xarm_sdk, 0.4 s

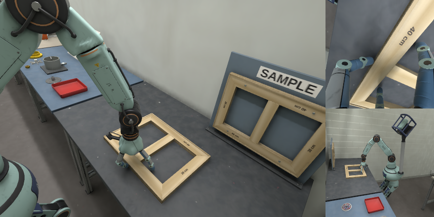R 367 -181 19, 0 0 -100, 100 -2 0, 122, tips 0 -24 143, 80 45 142, -79 45 142. Base. Camera 92 -570 629, 61 55 -57, 71 -70 8
arm.set_servo_cartesian([367.5, -180.8, 18.9, 179.9, 0.1, 88.8])
arm.set_gripper_position(731)
arm.move_thumb(0.0, -24.4, 142.6)
arm.move_index(79.6, 45.4, 142.3)
arm.move_middle(-79.1, 45.5, 142.1)
base.move(0.0, 0.0, 0.0)

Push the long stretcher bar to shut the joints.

arm.set_servo_cartesian([362.5, -181.1, 21.9, 179.9, 0.1, 88.8])
arm.set_gripper_position(755)
arm.move_thumb(0.0, -30.5, 145.9)
arm.move_index(79.5, 45.5, 142.3)
arm.move_middle(-78.9, 45.5, 142.2)
base.move(0.1, -0.1, 0.0)
